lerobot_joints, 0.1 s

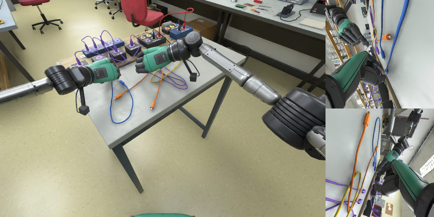R joints 76 15 -62 56 115 -56 -132, 659 80 56, 61 56 -56, -65 76 5, 13, tips 15 28 124, 15 68 126, 7 44 74, -10 40 66, -21 39 60. L joints 77 62 -82 102 36 -19 -22, 654 213 27, 81 20 -55, -27 96 -4, 12, tips 15 -28 125, 15 -65 126, 7 -43 74, -10 -40 66, -22 -39 60. Torso joints 199. Base. Head 0 40. Camera 162 0 400, 64 0 -77, 0 -100 0
{"right_j1.pos": 76.1, "right_j2.pos": 14.6, "right_j3.pos": -61.6, "right_j4.pos": 56.4, "right_j5.pos": 115.2, "right_j6.pos": -55.6, "right_j7.pos": -132.0, "right_grip.pos": 14, "right_thumb_x.pos": 14.7, "right_thumb_y.pos": 27.5, "right_thumb_z.pos": 123.9, "right_index_x.pos": 15.0, "right_index_y.pos": 67.6, "right_index_z.pos": 125.6, "right_middle_x.pos": 6.5, "right_middle_y.pos": 43.8, "right_middle_z.pos": 73.8, "right_ring_x.pos": -9.9, "right_ring_y.pos": 40.4, "right_ring_z.pos": 65.8, "right_little_x.pos": -21.5, "right_little_y.pos": 38.9, "right_little_z.pos": 59.7, "left_j1.pos": 76.5, "left_j2.pos": 61.8, "left_j3.pos": -82.1, "left_j4.pos": 101.8, "left_j5.pos": 36.2, "left_j6.pos": -18.6, "left_j7.pos": -22.2, "left_grip.pos": 12, "left_thumb_x.pos": 15.2, "left_thumb_y.pos": -27.8, "left_thumb_z.pos": 124.8, "left_index_x.pos": 15.1, "left_index_y.pos": -65.5, "left_index_z.pos": 125.9, "left_middle_x.pos": 6.6, "left_middle_y.pos": -43.3, "left_middle_z.pos": 74.1, "left_ring_x.pos": -9.9, "left_ring_y.pos": -40.2, "left_ring_z.pos": 65.8, "left_little_x.pos": -21.5, "left_little_y.pos": -39.4, "left_little_z.pos": 59.7, "t1.pos": 198.6, "forward.pos": 0.0, "left.pos": 0.0, "turn_left.pos": 0.0, "pan.pos": 0.0, "tilt.pos": 39.9}

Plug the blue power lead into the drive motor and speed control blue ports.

{"right_j1.pos": 76.1, "right_j2.pos": 14.7, "right_j3.pos": -61.6, "right_j4.pos": 56.5, "right_j5.pos": 115.2, "right_j6.pos": -55.6, "right_j7.pos": -132.0, "right_grip.pos": 14, "right_thumb_x.pos": 14.6, "right_thumb_y.pos": 27.6, "right_thumb_z.pos": 123.9, "right_index_x.pos": 14.8, "right_index_y.pos": 67.7, "right_index_z.pos": 125.5, "right_middle_x.pos": 6.5, "right_middle_y.pos": 43.8, "right_middle_z.pos": 73.7, "right_ring_x.pos": -10.0, "right_ring_y.pos": 39.9, "right_ring_z.pos": 65.5, "right_little_x.pos": -21.3, "right_little_y.pos": 38.9, "right_little_z.pos": 59.7, "left_j1.pos": 76.6, "left_j2.pos": 61.2, "left_j3.pos": -83.4, "left_j4.pos": 99.8, "left_j5.pos": 37.1, "left_j6.pos": -16.5, "left_j7.pos": -23.9, "left_grip.pos": 11, "left_thumb_x.pos": 15.1, "left_thumb_y.pos": -28.9, "left_thumb_z.pos": 124.8, "left_index_x.pos": 15.0, "left_index_y.pos": -64.3, "left_index_z.pos": 125.9, "left_middle_x.pos": 6.5, "left_middle_y.pos": -43.2, "left_middle_z.pos": 74.1, "left_ring_x.pos": -9.9, "left_ring_y.pos": -40.2, "left_ring_z.pos": 65.8, "left_little_x.pos": -21.3, "left_little_y.pos": -39.4, "left_little_z.pos": 59.8, "t1.pos": 198.6, "forward.pos": -0.1, "left.pos": 0.1, "turn_left.pos": 0.0, "pan.pos": 0.2, "tilt.pos": 39.8}
